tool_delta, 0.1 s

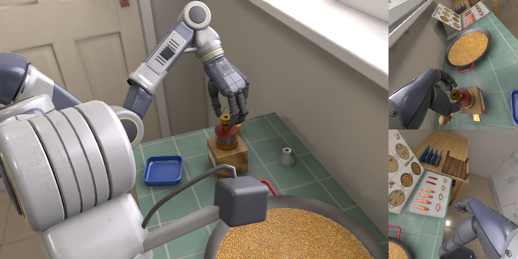R -25 354 94, 25 95 19, 1 19 -98, 96, tips 15 -12 123, 21 106 124, 4 106 125, -13 107 122, -28 104 102. L 38 473 700, 0 100 1, -63 0 77, 35, tips 15 -22 124, 23 -72 125, 6 -72 125, -10 -40 66, -22 -39 59. Base. Camera 633, -5 58 81, 100 8 0

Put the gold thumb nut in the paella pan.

R500499499500500500500 L501502501500501520499t500500500i500500500m500500500r500500500l500500500 B500500500
